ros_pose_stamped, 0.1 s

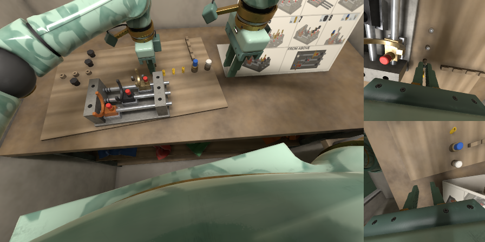R 415 -223 967, 0 1 -100, 99 -11 0, 30. L 548 -5 891, 0 -1 -100, 99 -11 0, 8. Base. Camera 166 -15 1252, 39 -10 -91, -25 -97 0
right_pose: {position: {x: 0.4154, y: -0.2233, z: 0.9672}, orientation: {x: -0.745, y: -0.667, z: -0.003, w: 0.002}}
right_gripper: {position: 0.0303}
left_pose: {position: {x: 0.5483, y: -0.0047, z: 0.8907}, orientation: {x: 0.744, y: 0.668, z: -0.004, w: 0.005}}
left_gripper: {position: 0.0083}
base: {forward: 0.0000, left: 0.0000, turn_left: 0.000}

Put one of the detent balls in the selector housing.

right_pose: {position: {x: 0.4152, y: -0.2233, z: 0.9673}, orientation: {x: -0.745, y: -0.667, z: -0.004, w: 0.001}}
left_pose: {position: {x: 0.5348, y: -0.0073, z: 0.9331}, orientation: {x: 0.744, y: 0.668, z: -0.004, w: 0.004}}
left_gripper: {position: 0.0000}
base: {forward: 0.0000, left: 0.0001, turn_left: 0.000}
